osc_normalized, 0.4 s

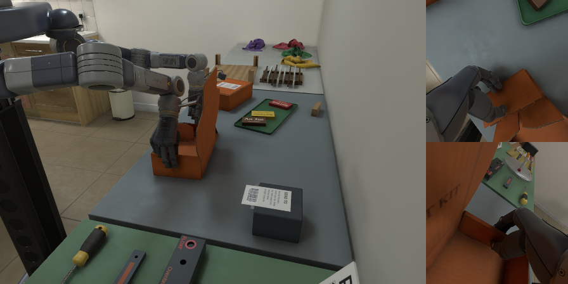R 495 -91 52, 9 -7 -99, -14 -99 6, 4, tips 15 39 122, 24 58 124, 6 58 124, -10 44 55, -22 41 51. L 538 210 44, -10 -71 -70, -10 -69 71, 35, tips 15 -22 124, 24 -72 125, 7 -72 125, -10 -40 66, -21 -39 59. Base. Camera 665 -838 539, -6 87 -48, 100 6 -1

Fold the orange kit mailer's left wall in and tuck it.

[0.000, 0.000, 0.000, 0.000, 0.000, 0.000, 1.00, 0.000, 0.000, 0.000, 0.000, 0.000, 0.000, 0.000, 0.000, 0.000, 0.000, 0.000, 0.000, 0.000, 0.000, 0.000, 0.005, 0.053, -0.106, 0.195, -0.035, 0.001, 0.28, 0.000, 0.000, 0.000, -0.001, 0.004, -0.001, 0.000, 0.000, 0.000, 0.000, 0.000, 0.000, 0.000, 0.000, 0.000, 0.000, 0.000, 0.000]
